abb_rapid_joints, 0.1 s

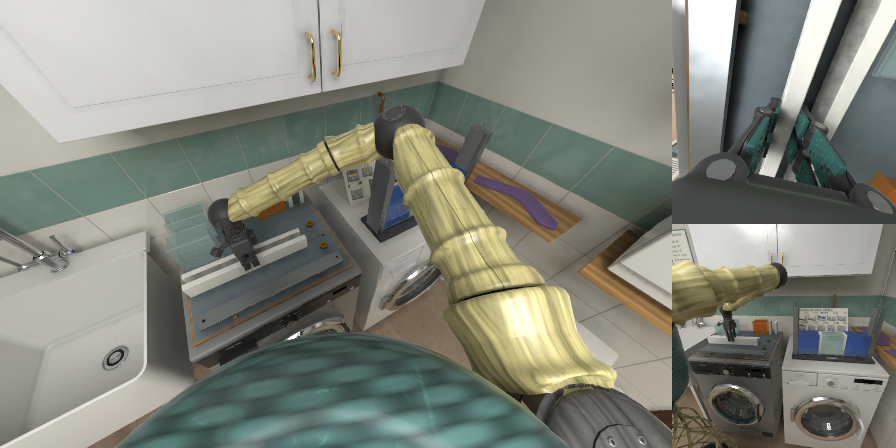R joints 98 3 66 101 -86 -65 -17, 589 225 929, 0 0 -100, 93 37 0, 20. Torso joints 747. Base. Head -8 48. Camera 128 -11 1593, 66 -9 -75, -14 -99 0
MoveAbsJ [98.4,3.1,66.1,100.5,-85.5,-65.3,-16.8], vmax, fine, tool0;
g_MoveTo 19.6;
Set_torso [746.5];
Set_base [0.0,0.0,0.0];
Set_head [-8.1,48.2];

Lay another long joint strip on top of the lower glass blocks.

MoveAbsJ [100.5,6.4,66.9,104.9,-86.6,-65.9,-15.5], vmax, fine, tool0;
g_MoveTo 11.8;
Set_head [-8.1,48.1];
